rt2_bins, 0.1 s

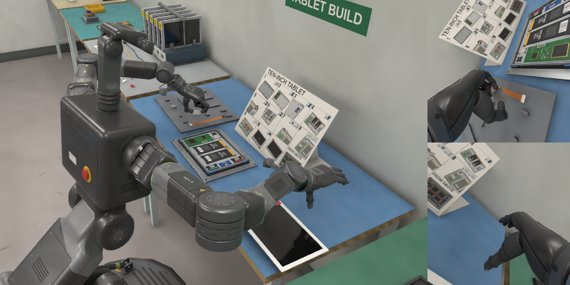R 474 -480 106, 41 -8 -91, 91 -4 42, 96, tips 15 -12 123, 21 106 124, 4 106 125, -13 107 122, -28 104 102. L 540 213 52, 21 0 -98, -59 80 -13, 19, tips 17 -23 107, 17 -69 109, 7 -45 65, -10 -42 57, -22 -41 52. Base. Camera -371 -975 878, 54 64 -55, 77 -64 1

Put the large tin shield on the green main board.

0 128 128 128 128 128 128 0 128 128 128 128 128 128 128 128 128 128 128 128 128 128 128 120 120 130 130 123 116 245 128 128 128 128 128 128 128 128 128 128 128 128 128 128 128 128 128 128
